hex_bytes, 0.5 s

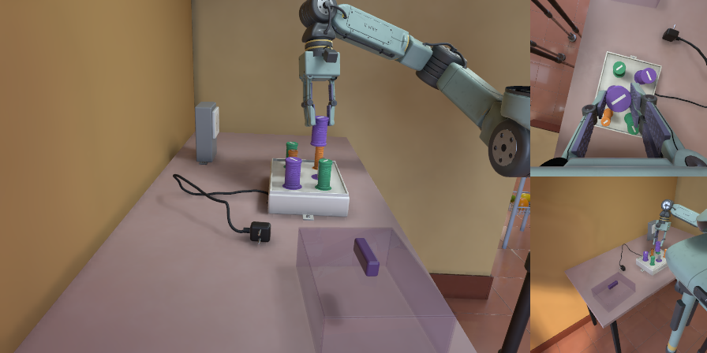R 135 195 916, 6 95 -30, -98 0 -21, 37. Base. Camera 395, 1 35 94, 100 -3 0

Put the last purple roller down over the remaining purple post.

78477C90D8177F8799BDE800800800
